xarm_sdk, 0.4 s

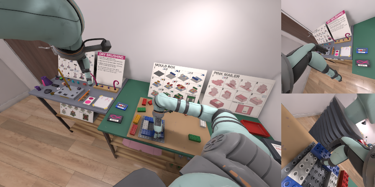R 274 -282 53, 0 0 -100, -75 67 0, 27, tips 12 19 104, 18 58 105, 4 59 106. L 475 -43 398, 0 0 -100, -100 0 0, 81, tips 13 10 103, 18 -89 104, 3 -90 105. Base. Camera 122 -47 595, 61 -41 -67, -52 -85 5
right.set_servo_cartesian([273.8, -281.7, 52.6, 179.9, 0.0, -131.7])
right.set_gripper_position(286)
right.move_thumb(12.0, 18.8, 104.2)
right.move_index(18.0, 58.4, 105.2)
right.move_middle(3.9, 58.5, 105.7)
left.set_servo_cartesian([475.4, -43.4, 397.7, 180.0, 0.1, -90.0])
left.set_gripper_position(850)
left.move_thumb(12.7, 10.3, 103.3)
left.move_index(17.8, -89.0, 104.3)
left.move_middle(3.5, -89.5, 105.3)
base.move(0.0, 0.0, 0.0)

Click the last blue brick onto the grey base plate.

right.set_servo_cartesian([276.8, -281.7, 39.4, 179.9, 0.0, -131.7])
right.set_gripper_position(127)
right.move_thumb(12.1, 29.9, 101.6)
right.move_index(17.4, 52.1, 103.4)
right.move_middle(3.6, 53.7, 104.2)
left.set_servo_cartesian([475.0, -43.5, 397.8, 180.0, 0.1, -90.0])
